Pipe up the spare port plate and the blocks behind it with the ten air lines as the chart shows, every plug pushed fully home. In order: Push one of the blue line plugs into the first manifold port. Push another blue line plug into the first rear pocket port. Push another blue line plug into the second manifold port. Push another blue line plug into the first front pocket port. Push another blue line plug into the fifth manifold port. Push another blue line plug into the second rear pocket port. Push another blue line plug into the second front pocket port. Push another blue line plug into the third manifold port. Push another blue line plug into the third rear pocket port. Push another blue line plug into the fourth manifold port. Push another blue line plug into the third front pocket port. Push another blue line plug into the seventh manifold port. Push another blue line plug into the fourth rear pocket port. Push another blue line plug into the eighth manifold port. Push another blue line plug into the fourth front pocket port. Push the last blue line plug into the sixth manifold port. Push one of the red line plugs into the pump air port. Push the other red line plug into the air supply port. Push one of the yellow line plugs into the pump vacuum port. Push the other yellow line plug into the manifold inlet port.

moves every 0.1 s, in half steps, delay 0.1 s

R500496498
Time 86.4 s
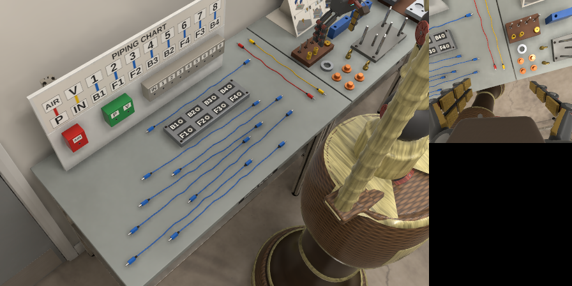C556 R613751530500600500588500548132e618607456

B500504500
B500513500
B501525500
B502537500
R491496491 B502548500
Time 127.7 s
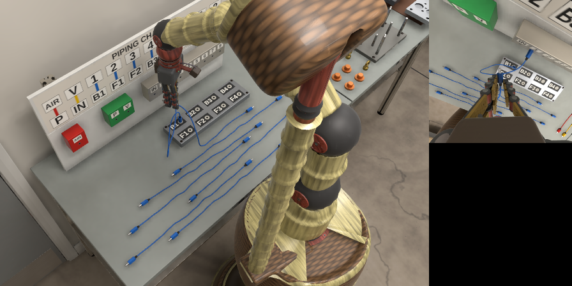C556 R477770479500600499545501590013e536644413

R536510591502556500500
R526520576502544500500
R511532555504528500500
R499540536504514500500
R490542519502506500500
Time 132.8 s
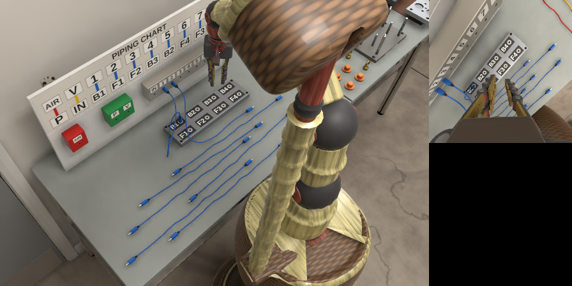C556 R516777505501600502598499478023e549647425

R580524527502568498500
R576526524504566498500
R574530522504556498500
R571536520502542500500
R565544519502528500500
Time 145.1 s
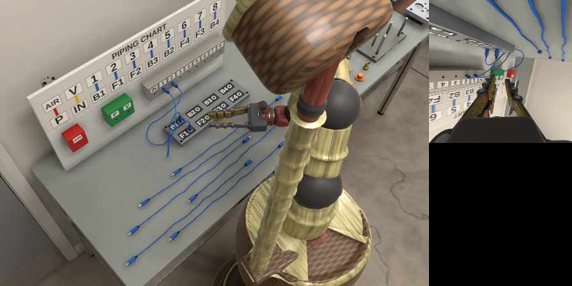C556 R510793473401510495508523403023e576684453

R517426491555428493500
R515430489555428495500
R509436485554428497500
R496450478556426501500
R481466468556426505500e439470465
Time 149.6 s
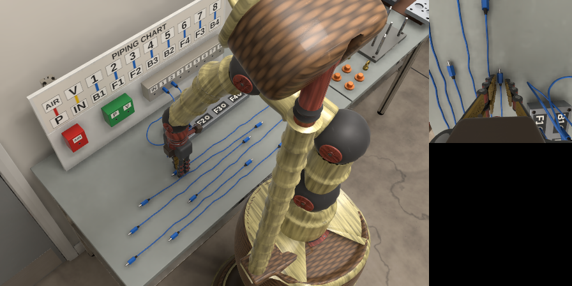C556 R479820440500600500435500576023e527663406

hold
hold
hold
hold
hold
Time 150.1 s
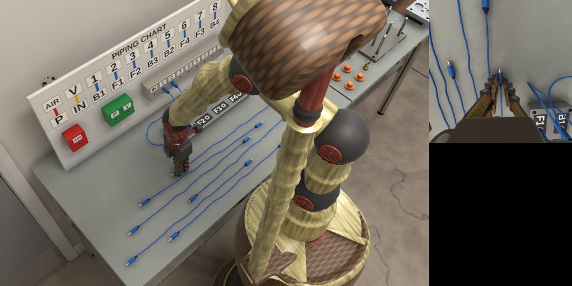C556 R479820440500600500435500576013e527664406

hold
hold
hold
hold
R504494496
R506486495
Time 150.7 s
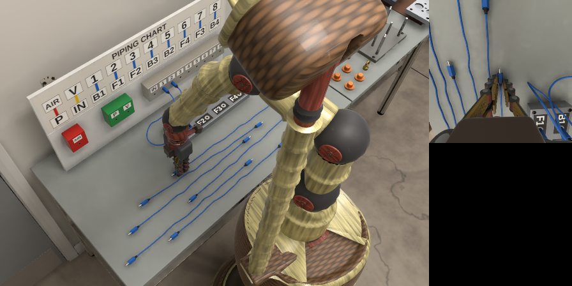C556 R479820440500600500435500576013e527663406

R511466487
R516444477
R521420470
R523404468
R516390475
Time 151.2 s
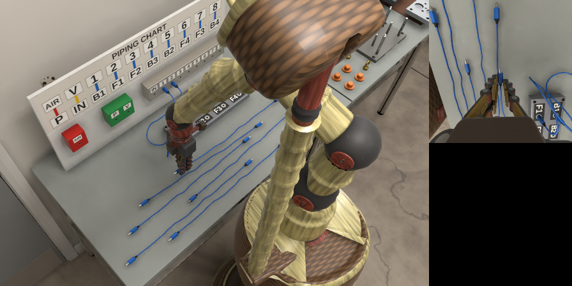C556 R483804434499600501435499576013e538653397

R513384485498502498500
R514386501498508498500
R516394519498516498500
R520410546498530498500
R524428570498542498500
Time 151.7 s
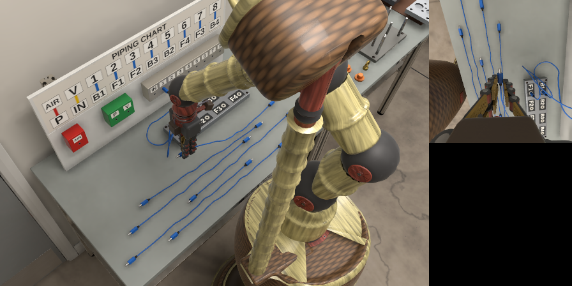C556 R486778435499600500442499581013e552643388

R528452595498552498500
R531472609500558498500
R530488619502562498500
R530494623502562498500
R532498623502562498500
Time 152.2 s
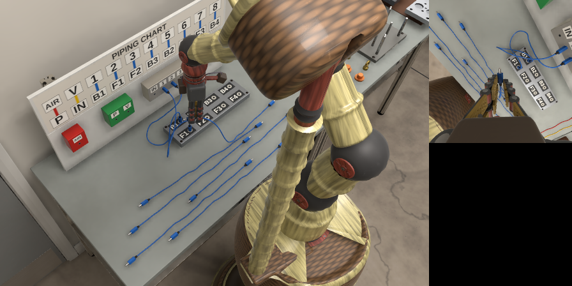C556 R493770461499600499488501599013e552642395

R532498623504562500500
R532498623504562500500
R532500623502562498500
R530500623502562498500
R528502619502558498500
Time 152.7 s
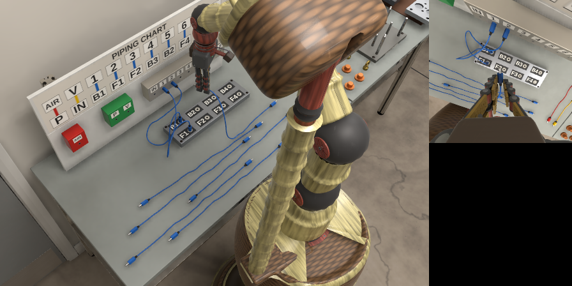C556 R502770497500600499548501587013e546648418

R523510604504550500500
R515520586504540500500
R505530561502526500500
R495540540502514500500
R490544525502506500500
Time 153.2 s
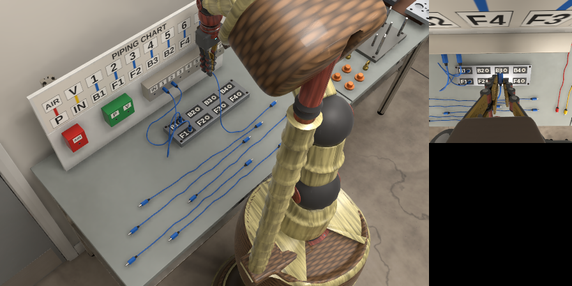C556 R504777517500600499573500569013e543657433

R489540515
R491528509
R496518504
R500506502
hold
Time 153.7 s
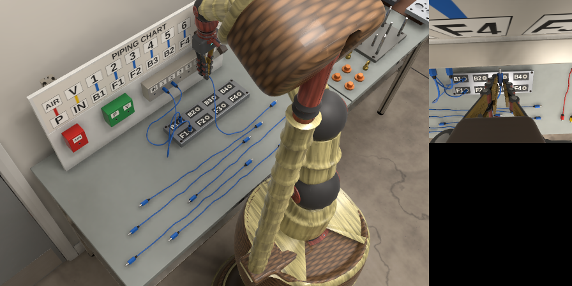C556 R502784520500600500573500568013e540661437

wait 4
R504496498
hold
hold
hold
R498496502
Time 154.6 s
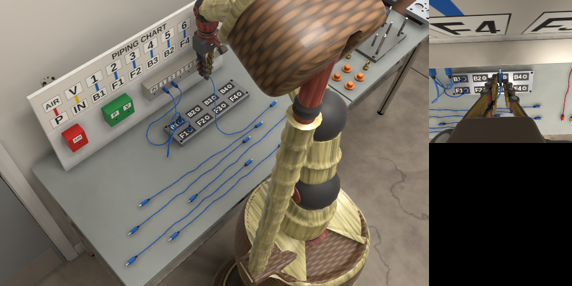C556 R502784520500600500573500568013e540661437

R496496506
R491494509
R489494511
R489494513
R491496511
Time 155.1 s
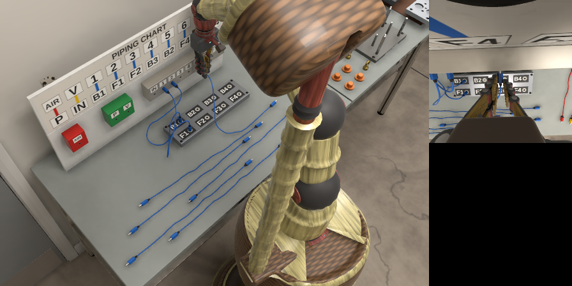C556 R500784522500600500573500568013e539663439

R489494513
R487494515504500502500
R489494515
R489492515
hold
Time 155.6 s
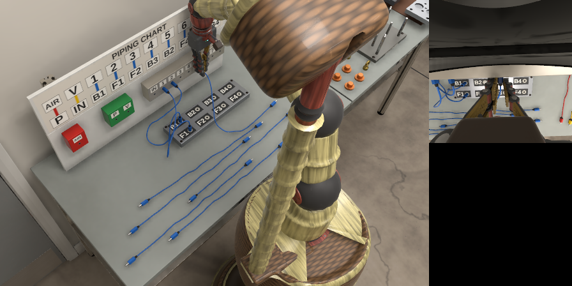C556 R498784524500600499573500568013e538664441

hold
R500494504
R504496498502502502500
hold
R504496498
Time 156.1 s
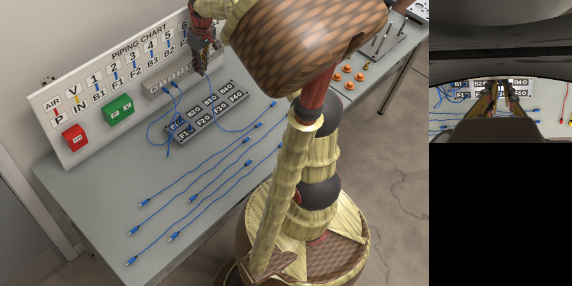C556 R498784525500600500573500568013e538664441

hold
hold
R504496498500500500510
hold
hold
hold
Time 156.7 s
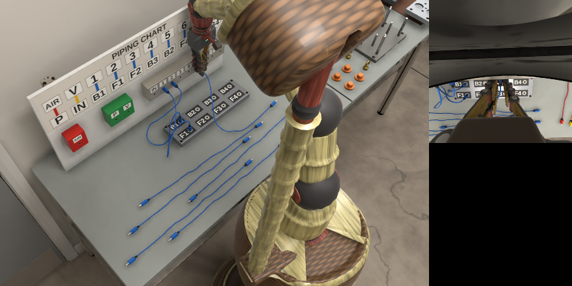C556 R498784525500600500573500568014e538664441

hold
hold
R502492498
R504484496
R511470491
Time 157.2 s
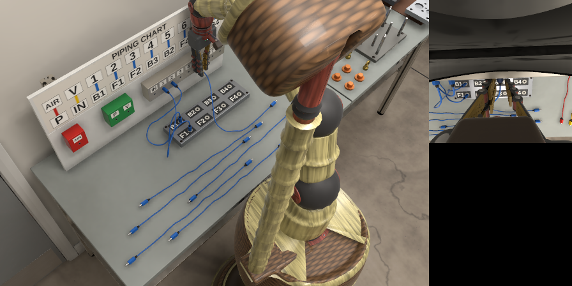C556 R498783524500600500573500568023e538663440

R520454480
R532440473502504500500
R545440466500510500500
R559454469500522500500
R570476482500536498500
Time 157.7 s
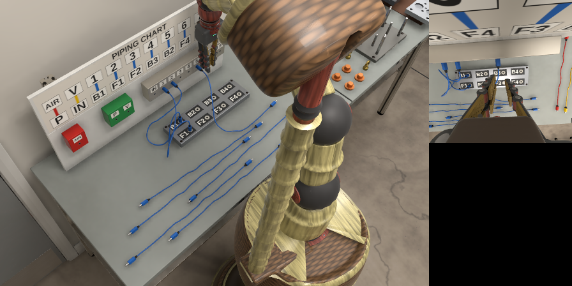C556 R506771518500600501577500564023e543655432

R577496494500550498500
R578512505500560500500
R582522509500566500500
R582524509500568498500
R582524509502568498500
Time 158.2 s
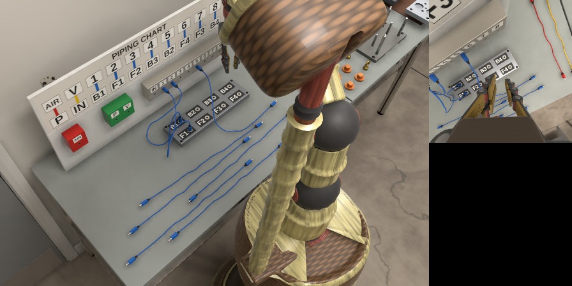C556 R526773518500600501598499518023e552652429

R582522509504566498500
R582522509504566498500
R582522507502566498500
R580524509502566500500
R578526509502562500500
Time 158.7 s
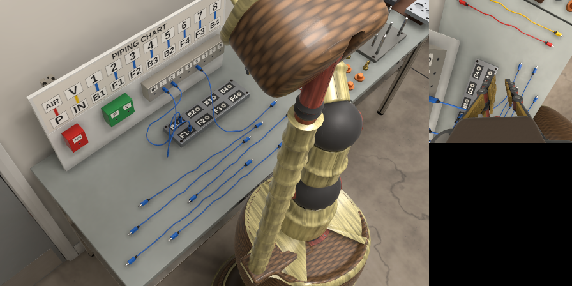C556 R550781520502600502587499451023e561654432

R574530508502554498500
R570536506502542498500
R564544505502528498500
R560552505502514498500
R552554504
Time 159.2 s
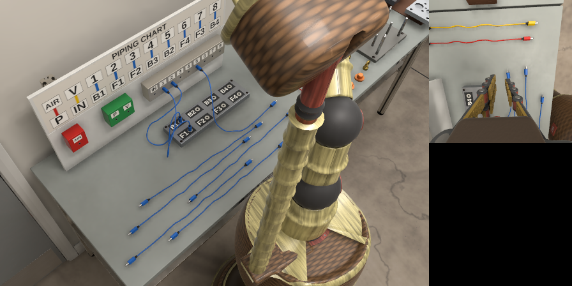C556 R568792522503600502566499425023e568659438

R544548504
R534538503
R522522500
R512510497
hold
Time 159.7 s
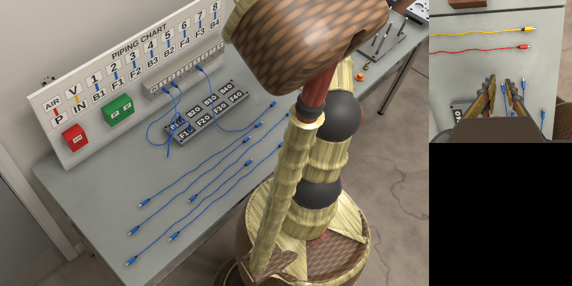C556 R576802523503600502566500425023e571663442

R500498498
hold
hold
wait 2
R496494496
hold
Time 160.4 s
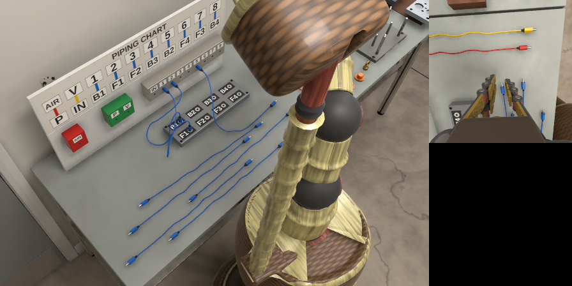C556 R576802523504600503566500425023e571664442

hold
hold
R493504489
R486514481500496500500
R476524470500492500500
R471530463502490500500
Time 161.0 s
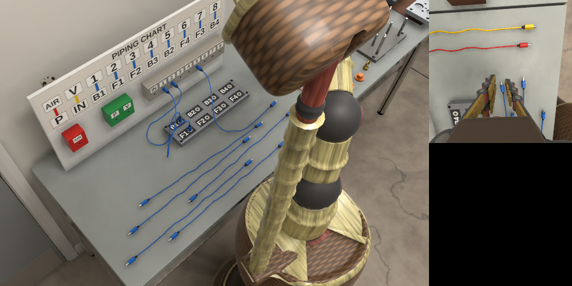C556 R574804521504600503567499426023e570664442

R467536457500488500500
R467534461500488502500
R473532468500490502500
R480530474500492500500
R487528483500496500500
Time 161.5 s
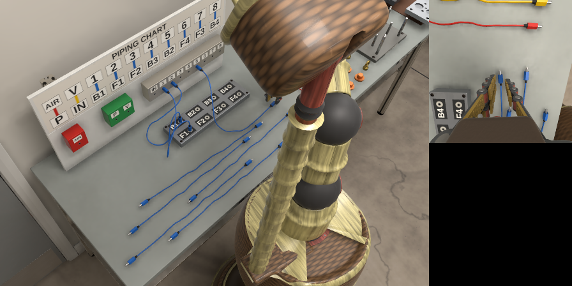C556 R567813513503600503574500433023e567665441

R495526494
R500518498
R502512498
hold
hold
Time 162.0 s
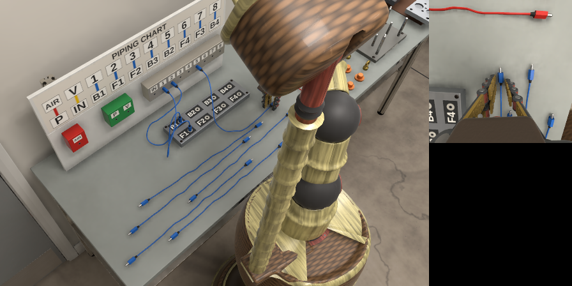C556 R565819511503600503575500434023e566668443

R500502498500500500478
hold
hold
hold
hold
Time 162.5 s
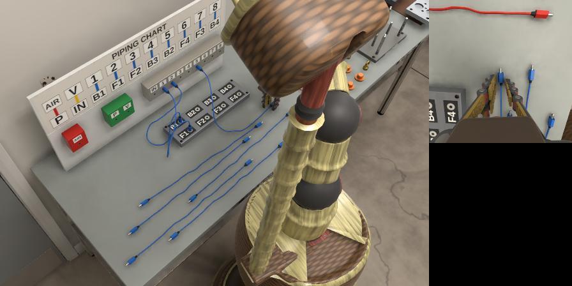C556 R565820511502600503575501434021e566669443

hold
hold
hold
hold
hold
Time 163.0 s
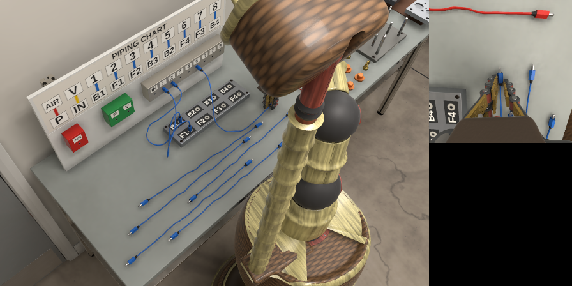C556 R565820511502600503575501434013e566669443

hold
hold
R502492496
R501482494
R494464496496502502500
R487452493489506507500
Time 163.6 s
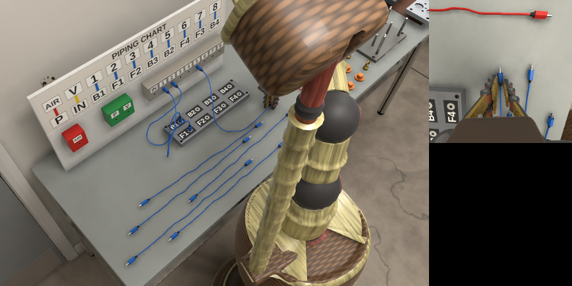C556 R565818511502600503575500434013e566667442

R473448490479514514500
R459450485468520523500
R447454484461526533500
R439456483456528542500
R437458481456530548500
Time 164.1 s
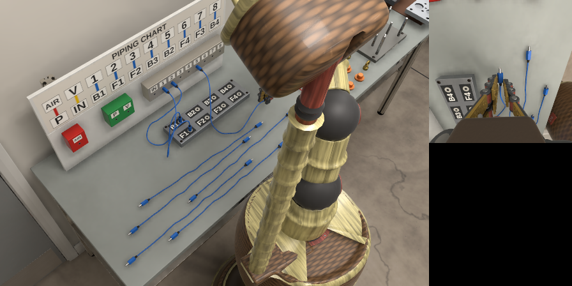C556 R555806508482596480563496423013e569667447

R435458481460532551500
R435460481465534553500
R433466480471536556500
R431478482475538558500
R431490482481540559500
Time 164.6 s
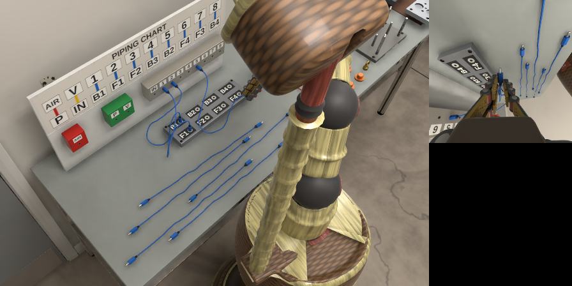C556 R538796504434567466540494409013e577675455

R431502482487544557500
R431508484493546556500
R431510484498550552500
R433512486502552548500
R435514490505546541500
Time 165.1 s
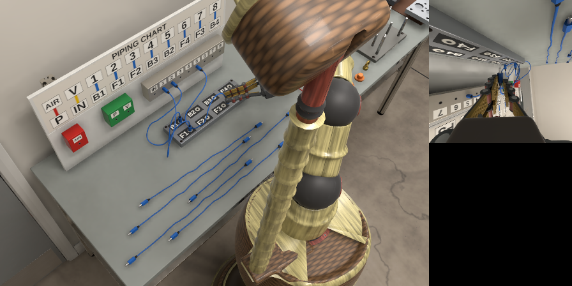C556 R521798501404528492508498400013e580686458

R436516493505538531500
R440516499504526518500
R442518503501516510500
R445516507
R453514506
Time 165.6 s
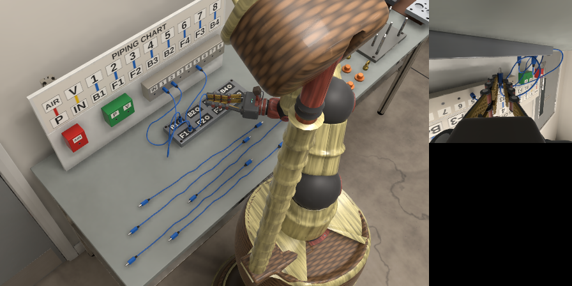C556 R505802501402504521479500402013e572698460

R466508503
R480502500
R490500497
hold
hold
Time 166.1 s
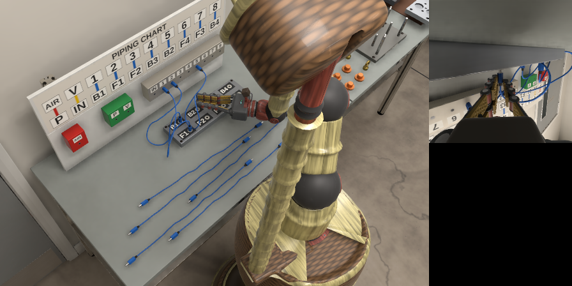C556 R497805503402504522478500402013e565701461

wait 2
R500500498502500500500
R500506498504500500500
R502512498
R502514500504500502500
R500514500
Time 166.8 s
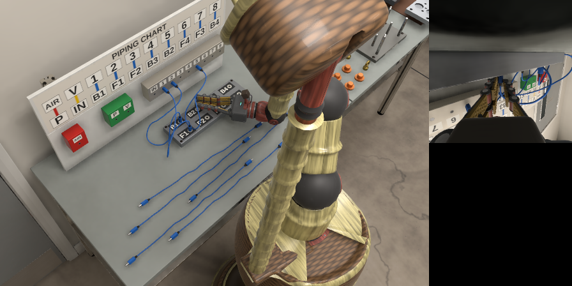C556 R497807503402503522478501402013e565703462

R498516498
R498516498500502498500
R498518498498502496500
R498518498
R498518498499500494500
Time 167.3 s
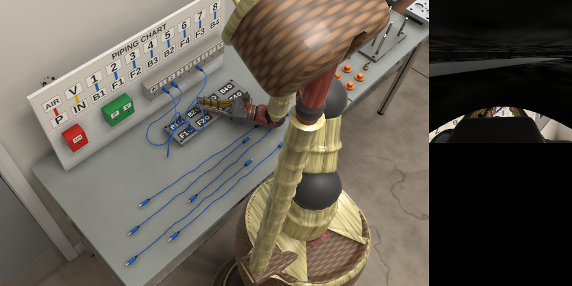C556 R497811503402502522478502402013e565708463

Re496508496
hold
R498504498500500496500
R498498498500500498500
R498496498
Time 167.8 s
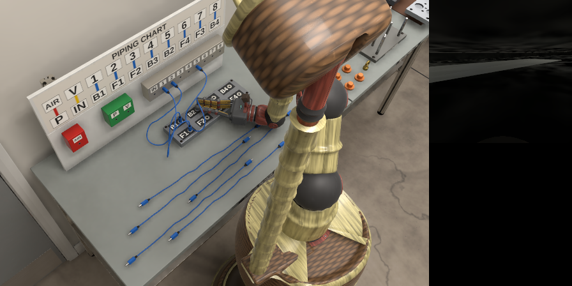C556 R497811503402502521479502402013e565709463

hold
hold
R500496498500500500510
hold
hold
hold
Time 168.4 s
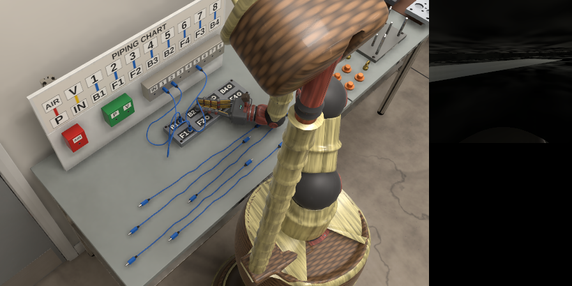C556 R497811503402503521479502402013e566708463

hold
hold
R502496496
R510494495
R527486492
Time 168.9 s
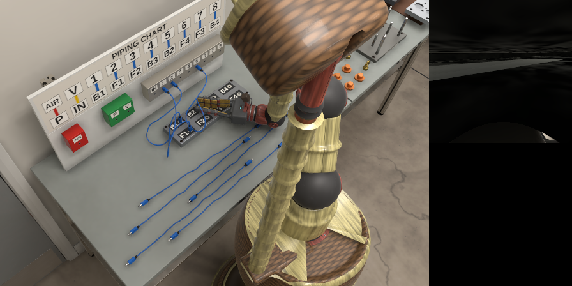C556 R498811503402503521479502402023e566707463

R547476488
R561462485500496498500
R566448483499486492500
R557436485495474484500
R543428486492462475500
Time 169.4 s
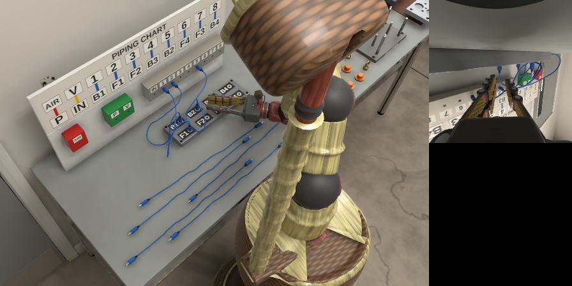C556 R512803499401507516484501401023e578695458

R529426488493452467500
R521424490493448459500
R519424494498450452500
R519424494502452448500
R523428492507456446500
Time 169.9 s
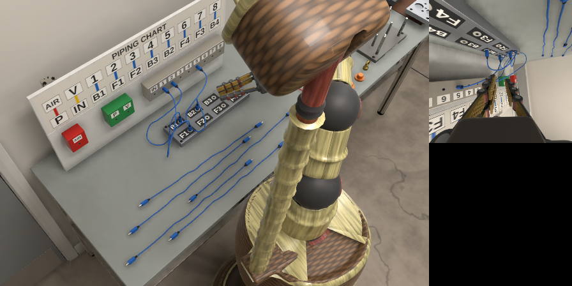C556 R519784497412540475524494403023e574670450

R529438490513460443500
R541454489519466443500
R553472488525470444500
R565490485531474444500
R573500486537476447500
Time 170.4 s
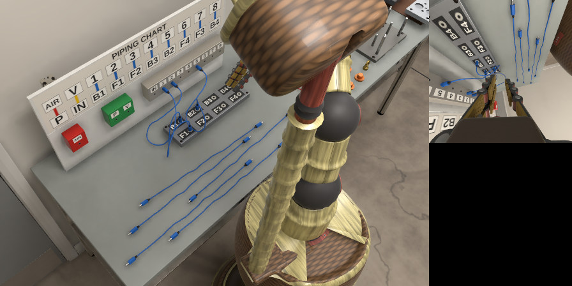C556 R530773494453580463548488413023e566652434

R577506486542478449500
R575508486546480454500
R567516488544484460500
R555528493537486467500
R539548495526490478500
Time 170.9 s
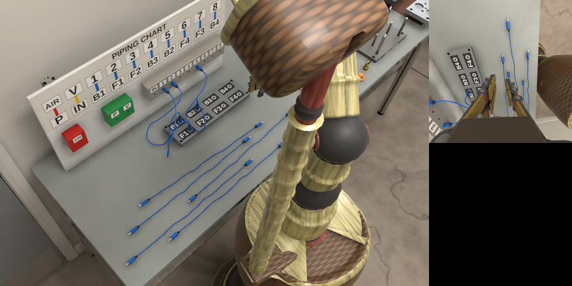C556 R548776491492599489558496419023e564644415

R522566498515494487500
R510578499508498495500
R502584500
R502582498
R500574498
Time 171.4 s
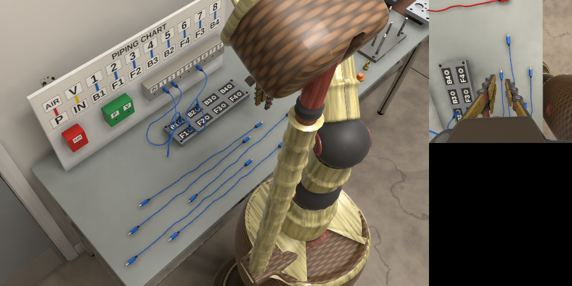C556 R553794490503600502561500421023e562648418

R500558496
R500538496
R500518496
R500504498
hold
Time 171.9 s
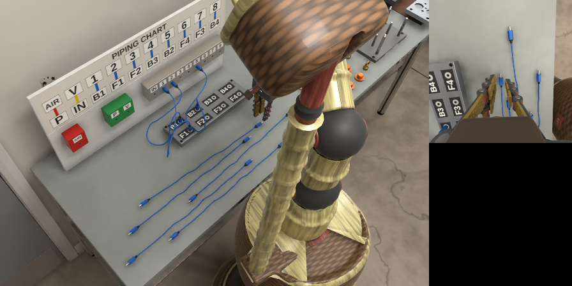C556 R553808490503600502562500421023e561655426

hold
hold
hold
R502498500
hold
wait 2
